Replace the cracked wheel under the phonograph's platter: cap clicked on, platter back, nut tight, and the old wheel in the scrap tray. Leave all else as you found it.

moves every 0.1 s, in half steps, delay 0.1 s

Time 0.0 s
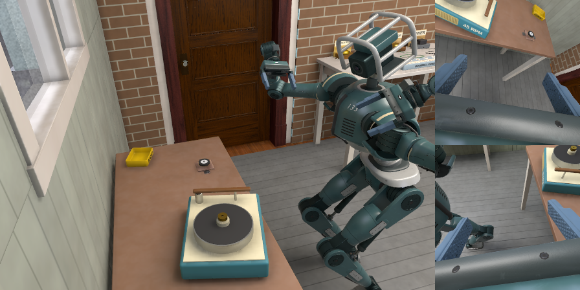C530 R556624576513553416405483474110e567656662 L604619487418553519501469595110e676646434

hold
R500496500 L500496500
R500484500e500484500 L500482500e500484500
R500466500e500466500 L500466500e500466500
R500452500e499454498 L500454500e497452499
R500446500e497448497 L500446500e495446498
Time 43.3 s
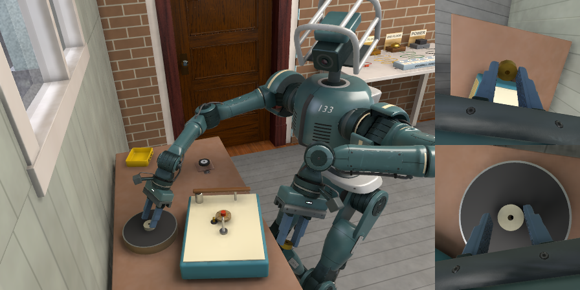C530 R431690462461587470439500579045e481635548 L530649393467590471409461483027e622598393

R534406499501516497500
R549412498501516497485
R565428496501518497500
R581450493502522499500
R595472490502524499500
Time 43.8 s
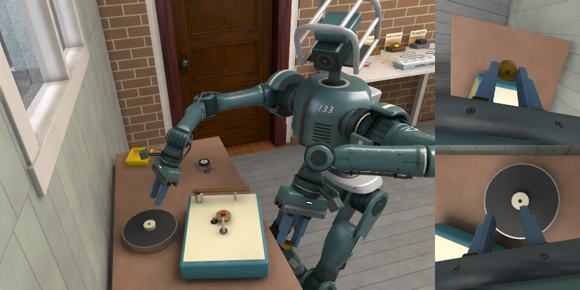C530 R441668462458588477452500588031e480624548 L530649393467590471409461483027e622598393

R600492491502522499500e506484478
R600502492500520500500
R602506492500520500500
R604508491500518500500
R601508490502518499500
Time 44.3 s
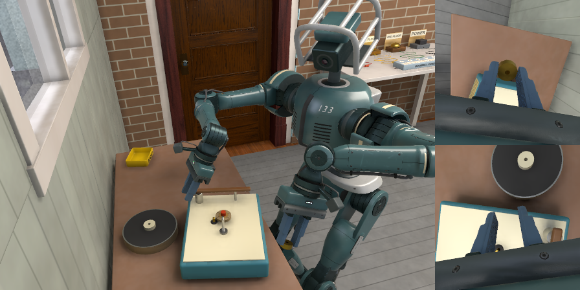C530 R467664459453587486470500595030e482621542 L530649393467590471409461483027e622598393

R596508492502518499500
R581506493500514500500
R556504495500510500500e514494471
R532502498e509486484 L496502506500504500500
L488506513504508499500
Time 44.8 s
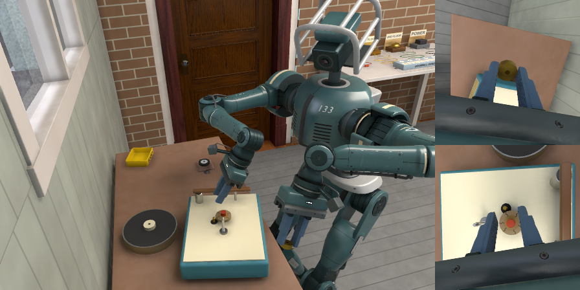C530 R490665457451587492483500599030e486621531 L530649393467590471409461483027e622598393

R502500499 L472512528507516495500
L455518544510524494500
L442526555514532492500e439484503
L438528561517536493500
L437528564516536496500
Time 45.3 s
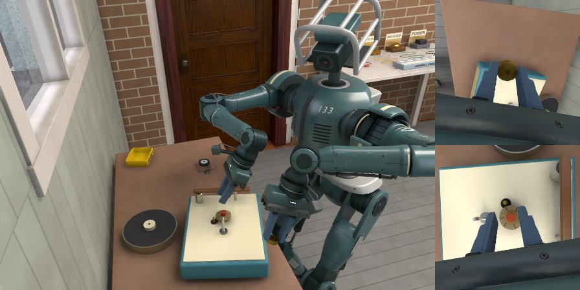C530 R491665457451587492484500599030e487620530 L521653402467593483406466497027e612596394

L437528564516538498500
L438526561517538500500
L440526560517538500500
L446524554516536502500
L458518545517536504500
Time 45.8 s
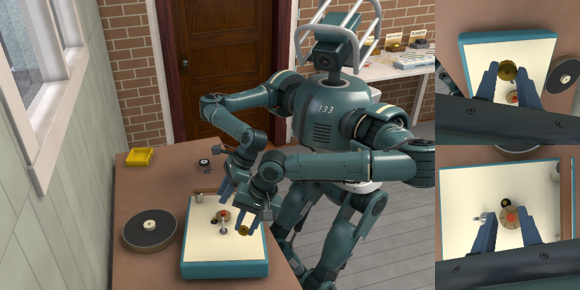C530 R491665457451587492484500599030e487620530 L505660418469595509409467524027e594599395

L462516541517536506500
L461518542516536509500
L451524550514534509500
L437532559514530509500e438534523
L432536566514526509500
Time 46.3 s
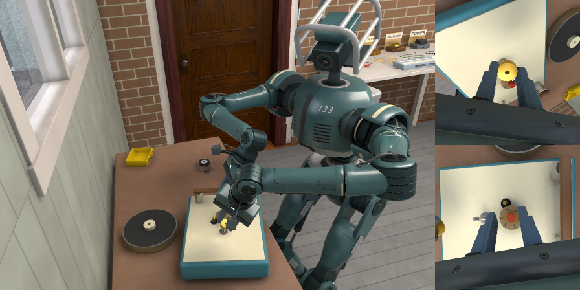C530 R491665457451587492484500599030e487620530 L493666431471590533423457547027e582608397

L433538565513526510500
L446534554511522511500
L463524536510516509500
L481512518
L494502507501502502500
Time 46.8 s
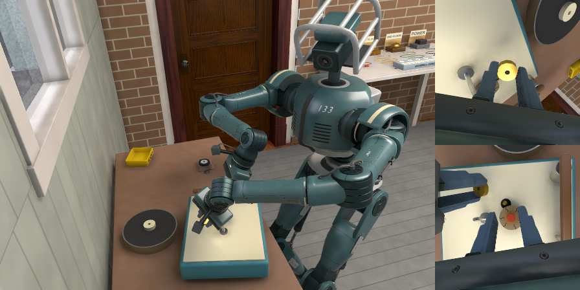C530 R491665457451587492484500599030e487620530 L478674445472583549438446556027e567619405

L498500501
hold
hold
hold
R500516500 L500512500
R497534499 L499524498
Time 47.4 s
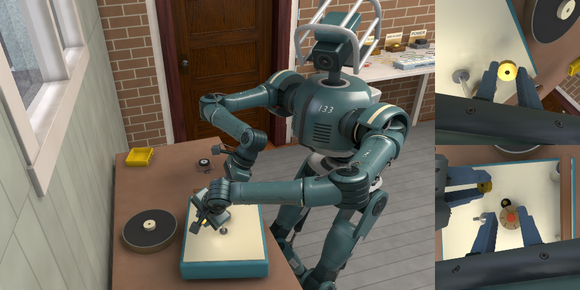C530 R491665457451587492484500599030e487620530 L477675446472582550439445557027e566620406

R497550499 L499532498
R497554499 L500528500
R500550500 L500526500
R500538500500500500469 L500524500
R500520500 L502522499
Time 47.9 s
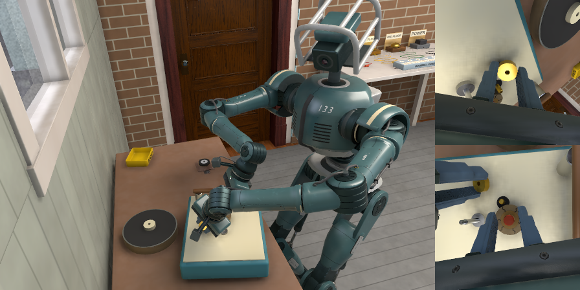C530 R491677457451587492484500599030e487626530 L477682446472582550439445557027e565623406

L502528499
L502530499
hold
hold
R497494499 L502536499
R497484499 L502540499
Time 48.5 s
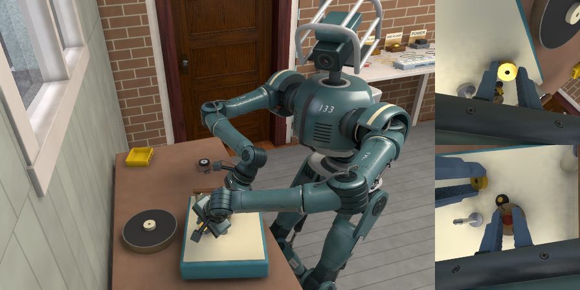C530 R491679457451587492484500599015e487627530 L477682446471582550439444556027e565624406

R497472497
R499472496
R497478497
R498482501
R496490501
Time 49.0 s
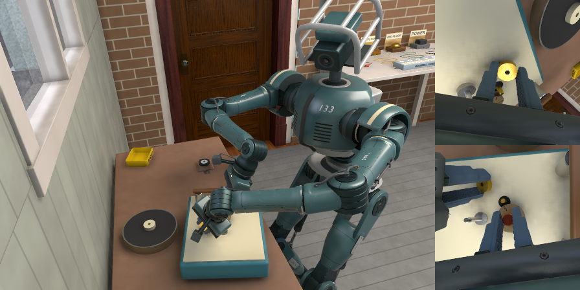C530 R491673457451587492484500599015e487624530 L477682446471582550439444556027e565624406

hold
hold
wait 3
R494504496
hold
R494506496
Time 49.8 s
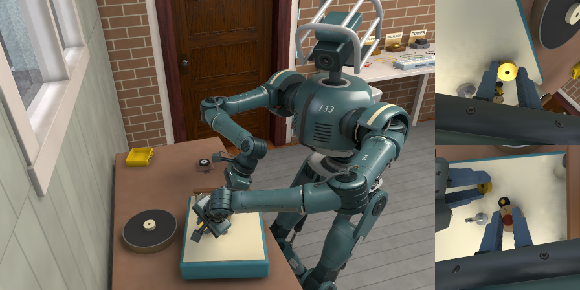C530 R491672457451587492484500599015e487623530 L477682446471582550439444556027e565624406

hold
hold
R499502498
R513502501 L500534500
R531504503 L500522500
R550512506 L500502500501502497500
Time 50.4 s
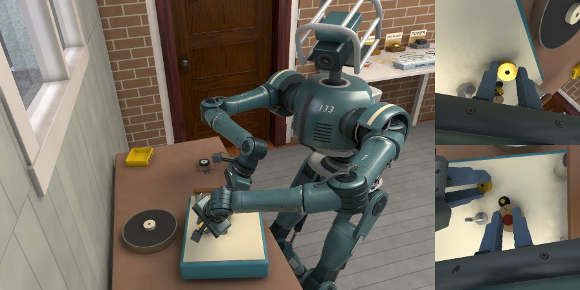C530 R492672457451587492484500599015e487624530 L477682446471582550439444556027e565624406

R559522509e510500481 L504476499e499502498
R544540508e509496484 L515440488e516466487
R521550504500502500500e505508491 L527416476498496501500
R505546502e503520497 L531436468491484495500
R500532500e499516503 L533468465486472486500
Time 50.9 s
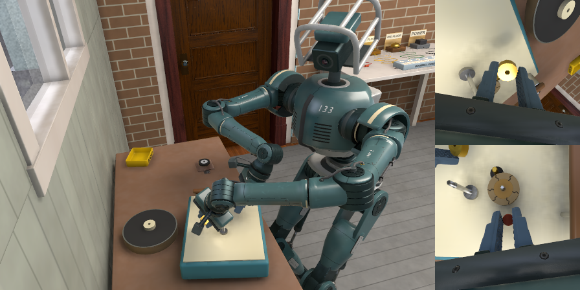C530 R503680459451587492484500599015e489625526 L480671443471582549439445556027e569617403

R500518500 L545480452483466485500
L559478438482462488500
L567474430481460490500
L570474431481460490500
L570474431482460492500
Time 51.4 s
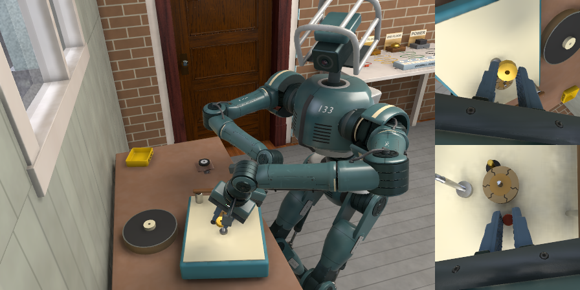C530 R503683459451587493485500599015e489627526 L493664430469591527418460541027e583604398

L569474430483458494500
L567474430481458497500e570466492
L567474430482458498500e569472494
L567472430482458503500e571482495
L569472430483458505500e574494496
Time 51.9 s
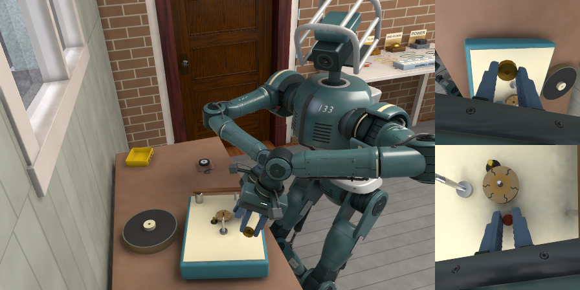C530 R503683459451587492485500599015e489626526 L511657411467594499406468513027e602596395

L566472433483460507500e571504495
L563474436483464507500e564524492
L547480451487472505500
L531488468491482506500
L514492486494490502500
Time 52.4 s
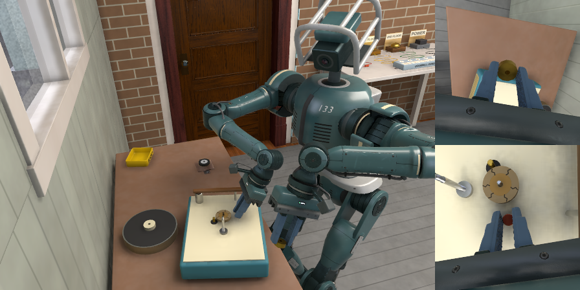C530 R503683459451587493485500599015e489626526 L528650395466590474408462487027e619598393

L504498494
hold
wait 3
R500500500
hold
hold
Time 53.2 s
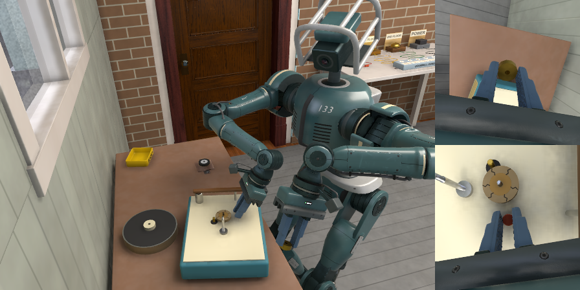C530 R503683459451587493485500599015e489626526 L529649393467589470410461484027e621599393

hold
R500500500500500500524
hold
hold
hold
hold
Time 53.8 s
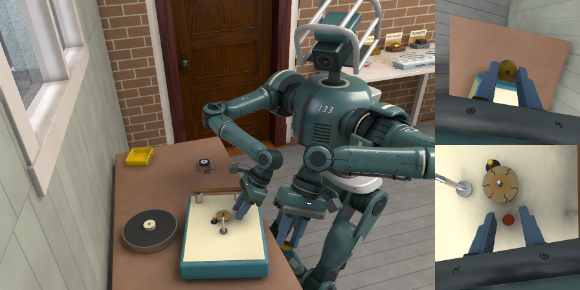C530 R503683459451587493485500599038e489626526 L529649393467589470410461484027e621599393

hold
R496498500500500500520
R486492497
R470490495
R454492492
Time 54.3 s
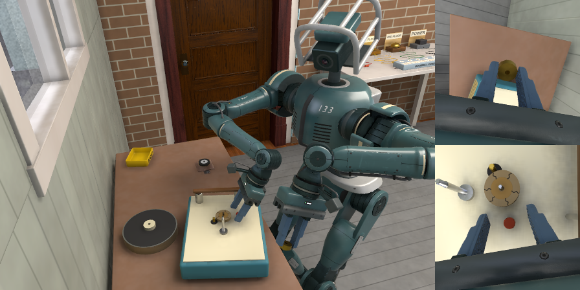C530 R501682458451587493485500599059e489626526 L529649393467589470410461484027e621599393

R445498492
R454500492
R468502495
R484500498
hold
